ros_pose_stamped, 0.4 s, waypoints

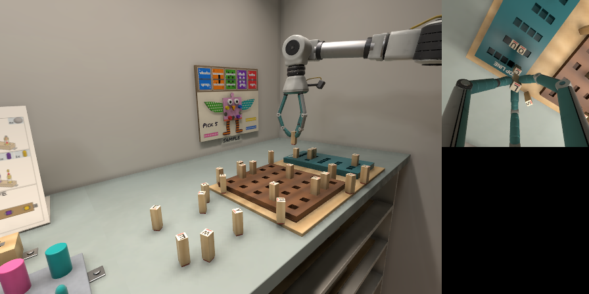R 669 -342 117, 0 0 -100, -14 99 0, 15, tips 0 -13 199, 13 6 199, -13 6 199. Base. Camera 183 303 258, 81 -53 -23, -56 -83 -5
pose: {position: {x: 0.6694, y: -0.3417, z: 0.1171}, orientation: {x: -0.072, y: 0.997, z: 0.000, w: 0.001}}
gripper: {position: 0.0145}
thumb: {thumb_x: 0.0000, thumb_y: -0.0128, thumb_z: 0.1988}
index: {index_x: 0.0129, index_y: 0.0060, index_z: 0.1991}
middle: {middle_x: -0.0127, middle_y: 0.0058, middle_z: 0.1991}
base: {forward: 0.0000, left: 0.0000, turn_left: 0.000}

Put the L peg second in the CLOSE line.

pose: {position: {x: 0.6629, y: -0.3661, z: 0.1115}, orientation: {x: -0.044, y: 0.999, z: -0.002, w: -0.002}}
gripper: {position: 0.0005}
thumb: {thumb_x: 0.0000, thumb_y: -0.0113, thumb_z: 0.1984}
index: {index_x: 0.0082, index_y: 0.0043, index_z: 0.1978}
middle: {middle_x: -0.0077, middle_y: 0.0048, middle_z: 0.1971}
base: {forward: 0.0000, left: 0.0002, turn_left: 0.000}
